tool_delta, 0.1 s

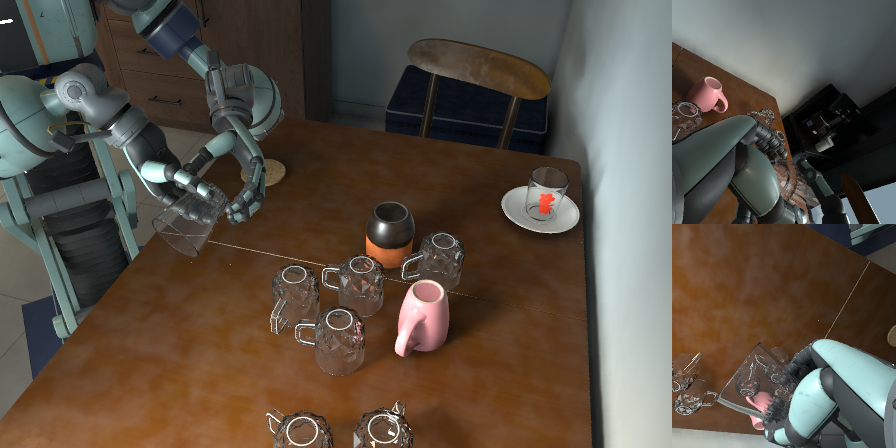R -182 494 628, 86 25 -43, -9 93 36, 50, tips 15 15 124, 21 81 126, 4 80 125, -13 74 122. L -179 482 636, -50 26 -83, -86 -26 44, 68, tips 15 -5 125, 21 -87 126, 4 -89 126, -12 -89 122. Camera 731, 0 65 76, 100 1 0

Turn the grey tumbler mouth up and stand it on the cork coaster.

R500499500499500490485t502531492i500477496m500490498r500500500 L502500483500495500515t500509500i500491500m500491500r500491500
